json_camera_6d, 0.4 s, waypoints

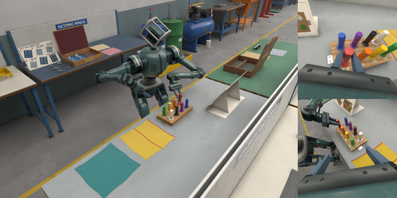R -26 -53 1536, 67 42 62, 40 51 -77, 110. L 267 -22 1782, 34 89 -30, -92 25 -31, 27. Base. Camera 1889, -3 -84 -54
{"right": {"position": [-0.026, -0.053, 1.536], "rotation": [0.632, -0.756, -0.171, 0.396, 0.505, -0.767], "gripper": 0.110}, "left": {"position": [0.267, -0.022, 1.782], "rotation": [0.204, -0.385, -0.900, -0.916, 0.248, -0.314], "gripper": 0.027}, "base": [0.000, 0.000, 0.000]}

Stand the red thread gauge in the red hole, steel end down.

{"right": {"position": [-0.027, -0.054, 1.536], "rotation": [0.632, -0.756, -0.171, 0.396, 0.505, -0.767], "gripper": 0.110}, "left": {"position": [0.267, -0.012, 1.788], "rotation": [0.204, -0.386, -0.900, -0.916, 0.249, -0.314], "gripper": 0.000}, "base": [0.000, 0.000, 0.000]}
